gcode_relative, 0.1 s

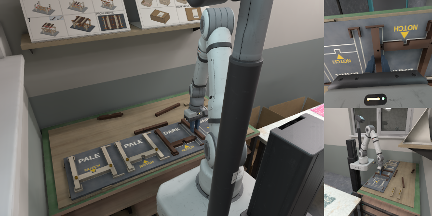R 415 -170 59, 0 1 -100, 5 100 1, 17. Base. Camera -311 446 751, 74 -43 -51, -51 -86 -1

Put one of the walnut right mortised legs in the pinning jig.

G91 G1 X-0.5 Y-0.2 Z-1.1 A0.0 B0.0 C0.0 S0.0
